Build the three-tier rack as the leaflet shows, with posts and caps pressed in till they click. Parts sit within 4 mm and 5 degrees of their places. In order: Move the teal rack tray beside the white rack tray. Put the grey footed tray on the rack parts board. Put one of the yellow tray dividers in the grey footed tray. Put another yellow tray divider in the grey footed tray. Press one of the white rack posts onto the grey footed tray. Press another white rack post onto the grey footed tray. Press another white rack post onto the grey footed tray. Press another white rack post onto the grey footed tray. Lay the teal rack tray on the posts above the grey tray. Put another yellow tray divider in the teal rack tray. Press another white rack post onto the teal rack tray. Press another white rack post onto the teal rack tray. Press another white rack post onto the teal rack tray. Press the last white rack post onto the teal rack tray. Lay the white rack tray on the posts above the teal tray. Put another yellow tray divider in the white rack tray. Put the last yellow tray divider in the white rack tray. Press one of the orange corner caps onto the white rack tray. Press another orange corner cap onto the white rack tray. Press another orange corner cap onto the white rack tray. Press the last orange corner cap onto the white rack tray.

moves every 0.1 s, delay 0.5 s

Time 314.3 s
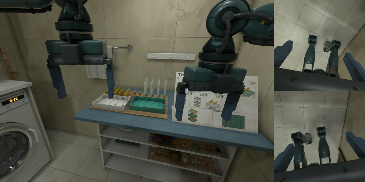C523 R548548313500600499600500502110e610505274 L473534317500600501600500502110e416493270 E499522

hold
R500499500 L500499500
R500495500e500495500 L500495500e500495500
R500490500e500490500 L500490500e500489500
R500486500e500485500 L500486500e500485500
R500482500e500482500 L500482500e500482500
R500478500e500479500 L500478500e501480500
R500475500e499479500 L500474499e501479500
R500477500e499479500 L500477500e501479500
R500479500e500479500 L500479500e501480500
R500479500e500480500 L500479500e500480500
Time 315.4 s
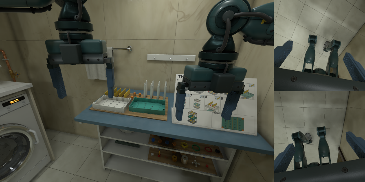C523 R548548313500600499600500502110e610505274 L473533317500600501600500502110e416493270 E499522

R500481500e500481500 L500481500e500480500
R500481500e500480500 L500481500e500480500
R500481500e500480500 L500482500e500480500
R500480500e500480500 L500481500e500480500
R500479500e500480500 L500479500e500480500
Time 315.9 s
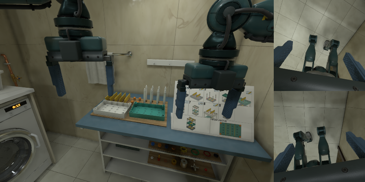C523 R548547313500600499600500502110e609503274 L473532317500600501600500502110e417491270 E499522

R500480500e500480500 L500479500e500480500
R500480500e500480500 L500480500e500480500
R500481500e500480500 L500481500e500480500
R500481500e500480500 L500481500e500480500
R500480500e500480500 L500480500e500480500
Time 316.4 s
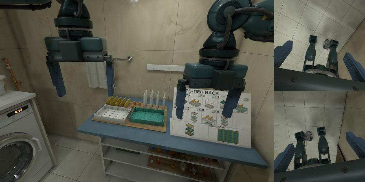C523 R548547313500600499600500502110e609503274 L473532317500600501600500502110e417491270 E499522

R500480500e500480500 L500480500e500480501
R500481500e500480500 L500480500e500480501
R500480500e500480500 L500480500e500480500
R500480500e500481500 L500481500e500481500
R500481500e500481500 L500481500e500481500
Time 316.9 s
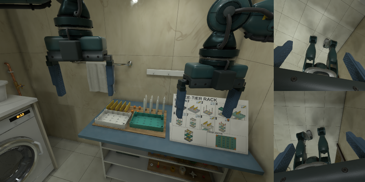C523 R548547313500600499600500502110e609503274 L473532317500600501600500502110e417491270 E499522

R500481500e500481500 L500481500e500480500
R500482500e500481500 L500481500e500480500
R500484500e501481501 L500484500e499481500
R500488500e501483501 L500488500e498483501
R500492500e501489500 L500493500e499489501
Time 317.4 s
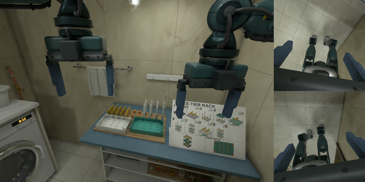C523 R548547313500600499600500502110e609503274 L473532317500600501600500502110e417491270 E499522

R500497500 L500497500
hold
hold
hold
hold
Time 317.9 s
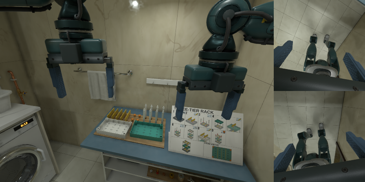C523 R548549313500600500600500502110e610505274 L473534317500600501600500502110e416493270 E499522

B503499501
B509497503
B518494506
B528490509
B537487512
B544486514
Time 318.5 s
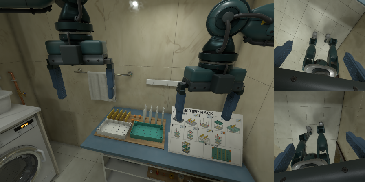C523 R548549313500600499600500502110e610505274 L473534317500600501600500502110e416493270 E499522

B550484516
B555482518
B559480519
B561480520
B563479520
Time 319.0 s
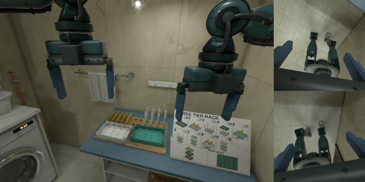C523 R548549313500600500600500502110e610505274 L473534317500600501600500502110e416493270 E499522

B564479521
B562480520
B559481519
B555482518
B549484516
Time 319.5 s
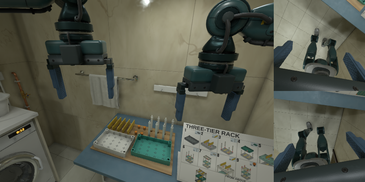C523 R548549313500600499600500502110e610505278 L473534317500600501600500502110e417493273 E499522

B542486514
B535488512
B527490509
B518494506
B509497503
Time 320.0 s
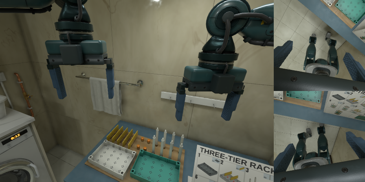C523 R548549313500600499600500502110e610505277 L473534317500600501600500502110e417493272 E499522

hold
hold
hold
hold
hold
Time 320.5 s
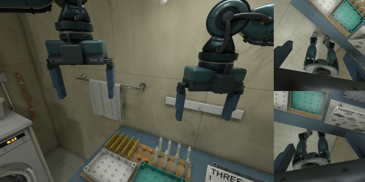C523 R548549313500600499600500502110e609505273 L473534317500600501600500502110e416493269 E499522

E490510
E467535
E440565
E422585
E422584
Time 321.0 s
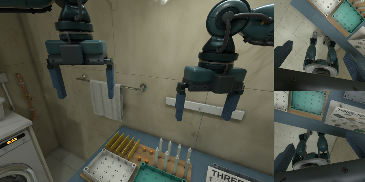C523 R548549313500600499600500502110e610505274 L473534317500600501600500502110e416493270 E499522

E443561
hold
hold
hold
hold
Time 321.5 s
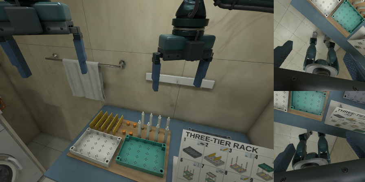C539 R524542322500600500596500527110e594498299 L451527307500600501596500527110e408486247 E485538

hold
hold
R503508505500500500460 L505509502500500500460
R507517511500501500460 L510521504500499500460
R513530519500502500460 L516537508500495500460
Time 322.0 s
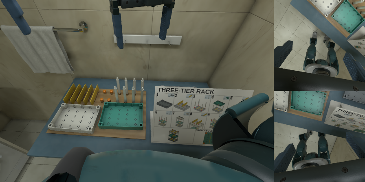C548 R509538325501600500591500541110e582494313 L440523299500600501591500541110e406482234 E476547

R516541526500504500460 L520549510500490500460e505504516
R518548529500506500460 L523556511500487500460e509504520
R519550530500506500460 L524558510500485500460e512506525
R520550530500507500460 L524559510500483499460e514508528
R520550531501508500464 L524559511500481499462e518510530
R519550531501509501500 L524559511500480500500e522512532
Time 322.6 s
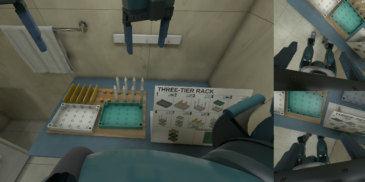C548 R514551333501600499593500538080e587501316 L446538303499600501587500549083e406484239 E476547

R519550531501509501500 L524559511500479500500e525514534
R520550532501509500500 L524560511500479500500e528518535
R519549532500509500500 L524560512500479500500e530522534
R519549532500509500500e498526508 L524559512501479500500e532526532
R520549533501509500500 L524558512501479500500e527533531
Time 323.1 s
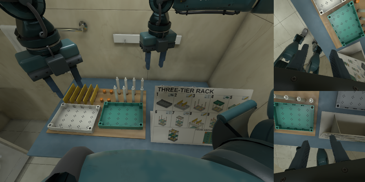C548 R524576347501600499597500526039e592512319 L458568308499600500570500572042e413487251 E476547

R520550532501509501500 L524559512500481499500e516548530
R518550529501508501500 L524558512501483499500e507558526
R515551524501506500500 L524557511501484500500e505565521
R514551519501505500500 L523556512501486500500e506568515
R511547514501504501500 L520550511501490500500e509562509
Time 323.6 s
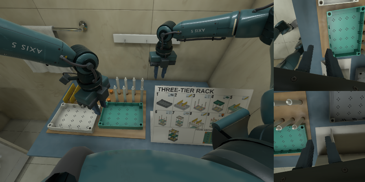C548 R535604365501600499600499509026e592524323 L471601315499600500536500593027e429498270 E476547

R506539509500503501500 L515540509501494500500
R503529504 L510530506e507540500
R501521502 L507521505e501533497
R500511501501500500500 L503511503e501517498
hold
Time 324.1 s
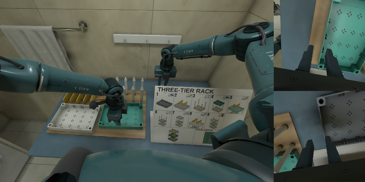C548 R546635378500600500600500496026e584541328 L485636321500600499505501600027e436538284 E476547

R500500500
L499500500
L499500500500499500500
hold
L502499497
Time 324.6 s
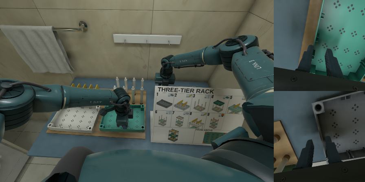C548 R547645380500600500600500495026e581547329 L489646323500600500503500600027e439551284 E476547

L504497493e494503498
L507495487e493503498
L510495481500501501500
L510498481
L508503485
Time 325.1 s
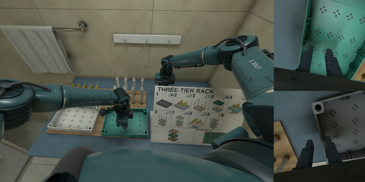C548 R547645380500600500600500495026e581547329 L489645323500600500502500600027e439550284 E476547

L505504490500500500500
hold
hold
hold
L501506500
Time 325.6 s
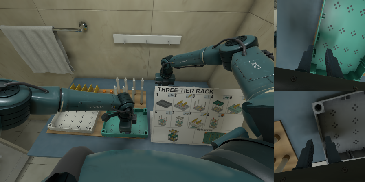C548 R547645380500600500600500495026e581547329 L494645314499600501503499600027e438550284 E476547

L501513500501500500489e501515498
L501518500e500523496
L501520500e499524494
L501518500
L500514500
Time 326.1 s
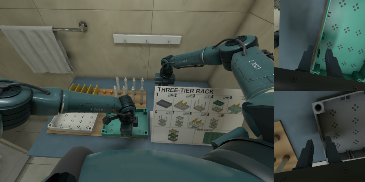C548 R547645380500600500600500495026e581547329 L494646313499600501503499600027e438551284 E476547

L500508500500500500500
hold
hold
L500500500500500500485
hold
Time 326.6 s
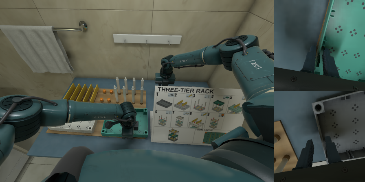C548 R547645380500600500600500495026e581547329 L495655313499600501503499600016e439560282 E476547

hold
hold
hold
hold
L499492500
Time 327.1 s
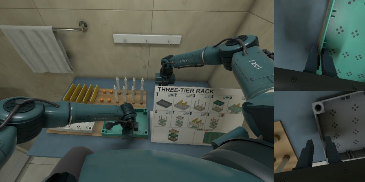C548 R547645380500600500600500494026e581547329 L495656313499600501503499600006e439562281 E476547

L497483500
L488474502
L476467503
L462463505500501500500
L450465505
L443474505500501500500
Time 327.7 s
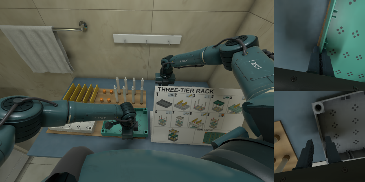C548 R547645380500600500600500495026e581547329 L494654313499600501503499600003e439561281 E476547

L439484506500501500500
L438496506500501500500
L436505507
L438511506500501501500
L441513506
